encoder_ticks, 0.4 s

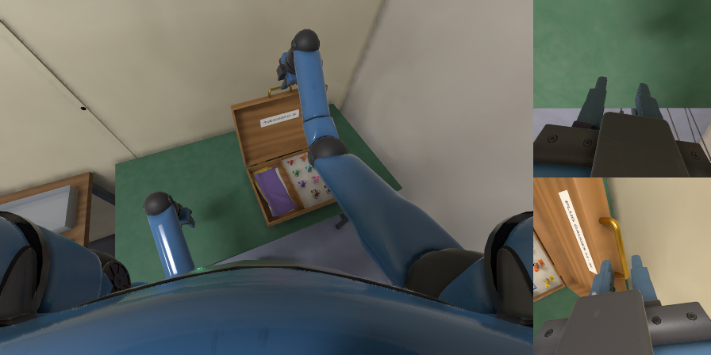R joints -10 57 62 6 -87 -100, 803 -65 426, 50 20 -84, 78 31 54, 25. L joints 24 -15 124 0 -109 -14, 314 320 142, 0 0 -100, 18 -98 0, 40. Torso joints 844. Base. Head 0 60. Camera 97 0 903, 50 0 -87, 0 -100 0
1935,2697,2756,2117,1059,909,25,2323,1878,3455,2050,813,1889,40,844,0,0,2048,2048,2734

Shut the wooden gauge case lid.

1931,2704,2687,2115,1125,905,25,2324,1878,3455,2050,813,1888,40,844,0,0,2048,2048,2733
